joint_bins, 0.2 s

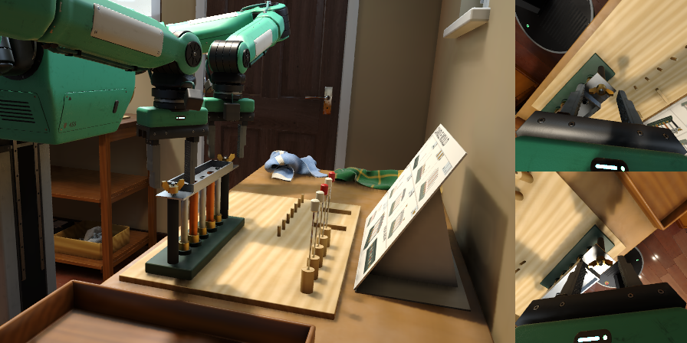R joints 104 53 -107 131 -87 80 -69, 429 -206 189, -1 1 -100, -56 -83 0, 56. L joints 106 28 -108 124 -84 74 38, 428 64 188, 0 0 -100, 82 58 0, 56. Torso joints 644. Base. Camera 778 -922 387, -26 94 -22, 96 28 4

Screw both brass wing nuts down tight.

125 128 131 128 126 130 38 130 130 128 126 128 129 126 220 130 128 128 128 128
